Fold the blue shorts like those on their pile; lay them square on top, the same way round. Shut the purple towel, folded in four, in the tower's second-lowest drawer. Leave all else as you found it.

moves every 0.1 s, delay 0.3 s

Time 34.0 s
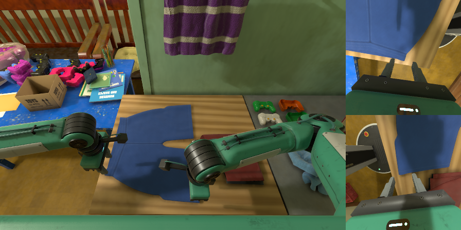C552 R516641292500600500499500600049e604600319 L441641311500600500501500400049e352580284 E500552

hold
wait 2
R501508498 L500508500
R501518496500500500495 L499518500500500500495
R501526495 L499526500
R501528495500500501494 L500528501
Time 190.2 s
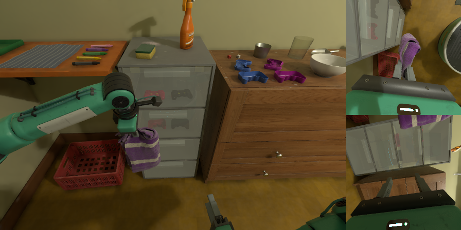C540 R532661320479500598500400500064e624621290 L467608354502597525506524403010e380579313 E497540

R500519499e500521501 L500519500e501522500
R499516499e501520501 L500516500e501520501
R500513500e501517501 L500513499e500517501
R500510500e501512501 L500510499e500512500
R500507500e500507500 L500506499e500508500
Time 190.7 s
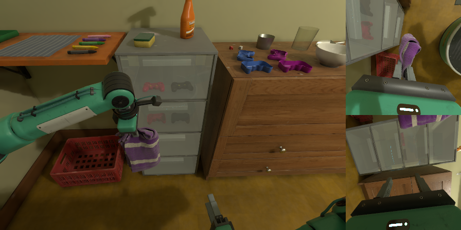C540 R532661320479500598500400500064e624620290 L467607354502597525506524403010e380579313 E497540

hold
R500501499
hold
hold
hold
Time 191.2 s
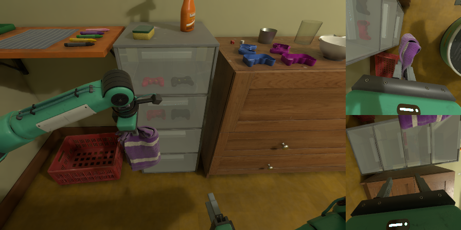C540 R532660320479500598500400500064e624620290 L467606354502597525506524403010e380578313 E497540

hold
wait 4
R490500517500501500500 L499497501499493499500e501493502
R481501535500502500500 L498496503498486498500e500485503
R477501544500503500500 L498494504498483498500e502486504
R478501542500503500497 L499495504498483498500e503488504
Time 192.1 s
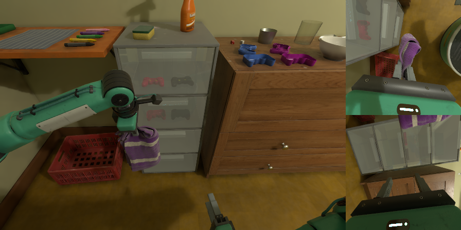C540 R532660320479500598500400500064e623620291 L467606354502597524506524403010e380577314 E497540

R479501540 L500495503498483498500e504490504
R480501539500502500500 L499495503498483498500e502489503
R481501537500503501500 L498494503498483497500e502492502
R482501535499503501500 L499494503498483497500e501489502
R484501532499502500500 L499494503498482498500e503491503
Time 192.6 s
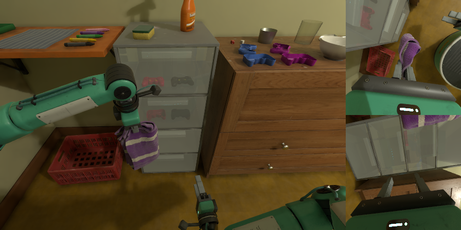C540 R521661340483500599500400500061e614621299 L466604356498598521532521407010e381571315 E497540

R486501530500502500500 L499495503498483498500e504494503
R487501529500502500500 L499495504498483498500e504490503
R487500529500502500497 L499494503498483498500e502486502
R487501527500501500497 L500494503498483498500e502489502
R488500526500501500500 L500494503498483498500
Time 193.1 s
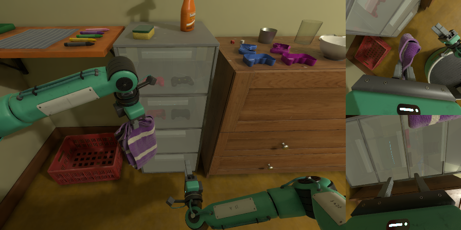C540 R512662358488500599500400500061e604622306 L465601358496599517559515421010e382566316 E497540

R488501525499501500500 L499495503497483498500
R489499524e483497508 L499494503498483498500
R490500522500501500500e483497508 L499495503498483498500e502492501
R491500521500502500500e483498507 L500495503498483498500e501486501
R491501520 L500495504498483498500e502489501
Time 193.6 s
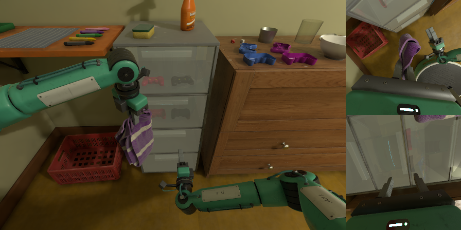C540 R505662373490500600500400500058e595622311 L465598360495599511580510441009e384561317 E497540

R492500520500501500500 L500494504498483497500
R494500518500501500500 L499494503498483497500
R494499515500501500500 L499494503498483498500
R496499508500501500500 L500494503498483498500
L501495503498483498500
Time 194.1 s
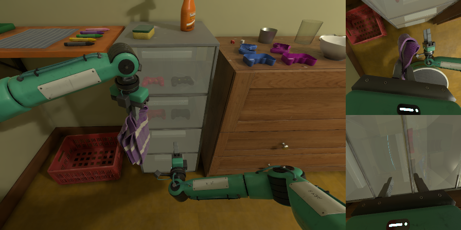C540 R500663384493500600500400500058e587622315 L465597362497600506594505468009e384557318 E497540

L500495503498483498500
L500495504498484498500
L500496502499490499500
hold
L500498499500499500500
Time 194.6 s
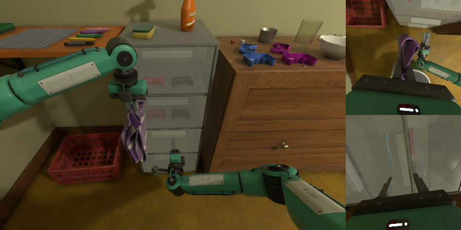C540 R498663388494500600500400500058e584622315 L465594364499600501600501497009e385557318 E497540

hold
hold
hold
R501499500
R501499501
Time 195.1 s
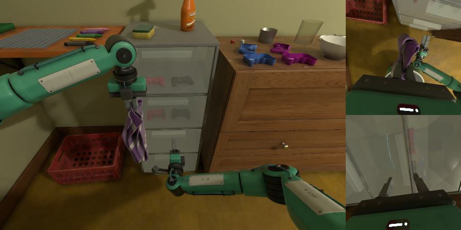C540 R498663388494500600500400500058e584622315 L464593365500600500600500506009e385557318 E497540

L501499499
hold
hold
hold
hold
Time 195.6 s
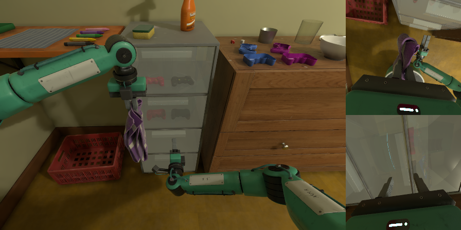C540 R498663389494500600500400500058e584622315 L464593365500600500600500505009e386557318 E497540

hold
hold
hold
hold
hold
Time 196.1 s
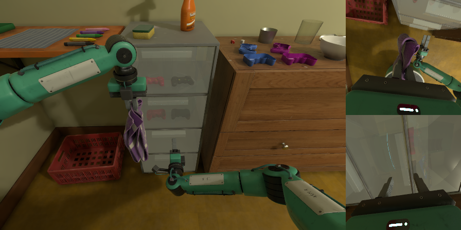C540 R498663389494500600500400500058e584622315 L465593365500600500600500505009e386557318 E497540

hold
hold
hold
hold
R499498507500500500495
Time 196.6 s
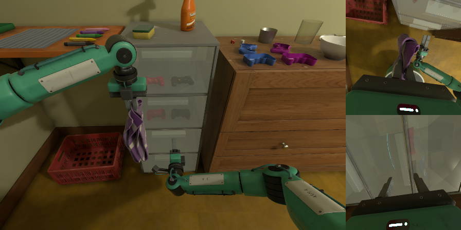C540 R498663389494500600500400500058e584622315 L465593365500600500600500505009e386557318 E497540

R498498514500500500492
R498498518e491494506
R498498518500500500497
R498498518
R498499518500500500497
R498498518
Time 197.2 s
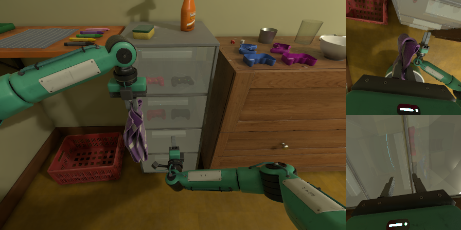C540 R497663394494500600500400500047e582621317 L465594365500600500600500505009e386557318 E497540

R499498516
R499499510
hold
hold
hold
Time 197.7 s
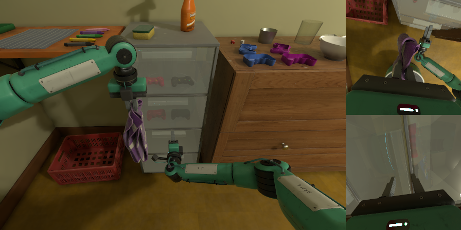C540 R496662404494500600500400500044e578619319 L465594364500600500600500505009e386557318 E497540

R500498499500500500493
hold
hold
hold
hold
R501499500500500500493
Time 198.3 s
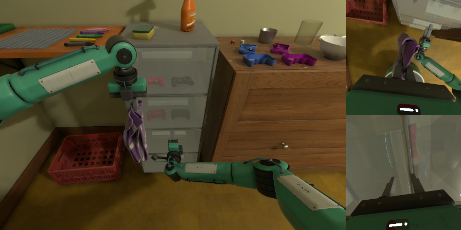C540 R496662404494500600500400500044e577619319 L465594364500600500600500505009e386557318 E497540

hold
R500499499500500500493
R500499499
R500501499500500500493
hold
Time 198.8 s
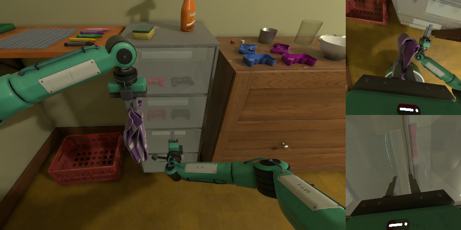C540 R496662404494500600500400500025e577619319 L465594365500600500600500505009e386557318 E497540

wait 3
R500501498
R500502496
R500502494
R500502491
R500502489
R500502487
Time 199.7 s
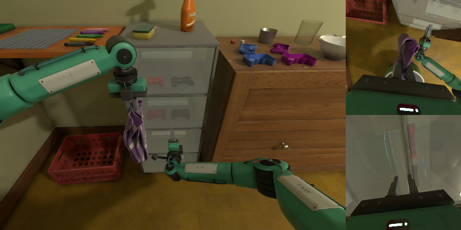C540 R496662404494499600501400499024e578619319 L465594365500600500600500505009e386557318 E497540

R500502486e503500499
R500501485
R501501484
R501501483
R501502481
